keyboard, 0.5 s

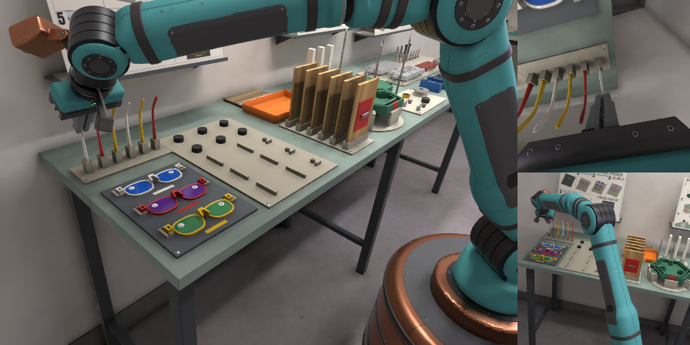R -335 297 653, -45 79 41, -67 0 -74, 4. Camera 1173, 3 51 86, 100 -6 0

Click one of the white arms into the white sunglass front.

> d9 r46 s8 x4
